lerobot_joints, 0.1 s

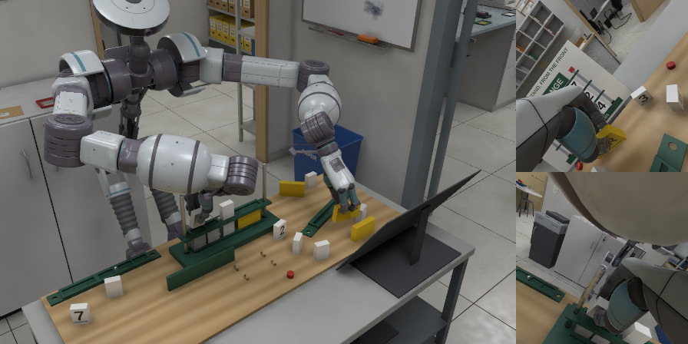R joints 122 25 -105 79 134 -114 -123, 649 -110 167, -22 -10 -97, -97 -2 22, 14, tips 21 40 153, 30 74 155, 6 75 154. L joints 107 53 -83 99 52 -68 37, 835 295 129, 4 24 -97, -98 18 0, 14, tips 21 -40 152, 30 -74 154, 6 -75 154. Torso joints 454. Base. Camera 1683 -666 988, -69 52 -51, 60 80 0
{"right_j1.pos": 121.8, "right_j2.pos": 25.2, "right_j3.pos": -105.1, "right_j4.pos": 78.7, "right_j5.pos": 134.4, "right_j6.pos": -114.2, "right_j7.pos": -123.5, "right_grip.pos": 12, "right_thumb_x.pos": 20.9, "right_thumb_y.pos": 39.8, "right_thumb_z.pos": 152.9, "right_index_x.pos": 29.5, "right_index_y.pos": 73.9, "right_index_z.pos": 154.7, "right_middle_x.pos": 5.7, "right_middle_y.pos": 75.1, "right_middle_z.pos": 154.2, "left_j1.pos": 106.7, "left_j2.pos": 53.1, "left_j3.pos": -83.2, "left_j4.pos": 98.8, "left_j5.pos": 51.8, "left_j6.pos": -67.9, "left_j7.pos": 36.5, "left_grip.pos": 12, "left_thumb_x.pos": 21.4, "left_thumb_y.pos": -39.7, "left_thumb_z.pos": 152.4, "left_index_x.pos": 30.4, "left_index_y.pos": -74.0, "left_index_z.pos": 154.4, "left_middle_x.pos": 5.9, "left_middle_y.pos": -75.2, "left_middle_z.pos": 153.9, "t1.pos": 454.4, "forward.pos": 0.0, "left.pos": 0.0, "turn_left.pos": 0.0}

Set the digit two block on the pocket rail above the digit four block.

{"right_j1.pos": 121.3, "right_j2.pos": 25.3, "right_j3.pos": -105.2, "right_j4.pos": 78.8, "right_j5.pos": 134.1, "right_j6.pos": -113.7, "right_j7.pos": -122.9, "right_grip.pos": 0, "right_thumb_x.pos": 24.9, "right_thumb_y.pos": 61.8, "right_thumb_z.pos": 145.9, "right_index_x.pos": 29.1, "right_index_y.pos": 58.2, "right_index_z.pos": 149.2, "right_middle_x.pos": 6.1, "right_middle_y.pos": 68.2, "right_middle_z.pos": 151.5, "left_j1.pos": 106.7, "left_j2.pos": 53.1, "left_j3.pos": -83.2, "left_j4.pos": 98.8, "left_j5.pos": 51.8, "left_j6.pos": -67.9, "left_j7.pos": 36.5, "left_grip.pos": 0, "left_thumb_x.pos": 24.0, "left_thumb_y.pos": -60.5, "left_thumb_z.pos": 145.4, "left_index_x.pos": 29.2, "left_index_y.pos": -60.3, "left_index_z.pos": 149.7, "left_middle_x.pos": 6.1, "left_middle_y.pos": -68.6, "left_middle_z.pos": 151.5, "t1.pos": 454.4, "forward.pos": -0.1, "left.pos": 0.0, "turn_left.pos": 0.0}
